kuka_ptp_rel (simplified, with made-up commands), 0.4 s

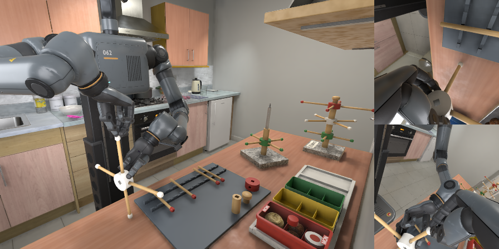R joints 19 76 -21 110 -67 79 107, 403 -207 300, 0 1 -100, -17 99 1, 0, tips 16 42 122, 24 53 125, 6 50 123, -13 41 60. L joints 21 13 -47 87 -114 61 -1, 398 -196 140, 37 -89 -28, 71 8 69, 45, tips 16 -13 124, 26 -75 124, 6 -75 125, -14 -43 56. Torso joints 832. Base. Camera 872 -457 474, -62 72 -30, 76 65 0

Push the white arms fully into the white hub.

R: PTP_REL {A1 -0.20, A2 -0.73, A3 -0.99, A4 -0.84, A5 -0.80, A6 -0.50, A7 -0.92}
R: SET_thumb({thumb_x 0.7, thumb_y 1.3, thumb_z 0.3})
R: SET_ring({ring_x 0.1, ring_y -0.5, ring_z 1.4})
L: PTP_REL {A1 0.17, A2 -0.22, A3 0.01, A4 -0.62, A5 0.16, A6 -0.07, A7 -0.29}
L: GRIP(30.5)
